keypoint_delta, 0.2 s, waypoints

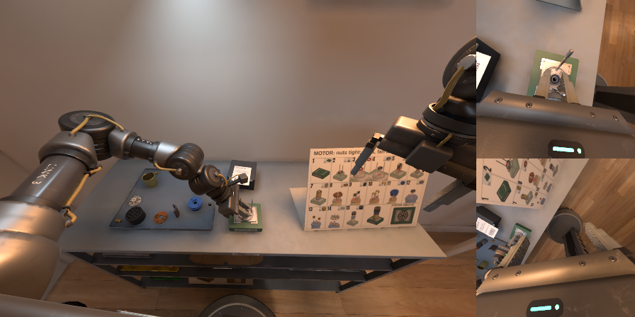R 299 248 196, 0 100 0, 70 0 -71, 110. L 29 527 297, 60 80 -1, -2 0 -100, 20. Base. Camera 588, 0 67 74, 100 0 0

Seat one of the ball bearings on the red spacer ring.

R499501500 L500499500500500491500500509
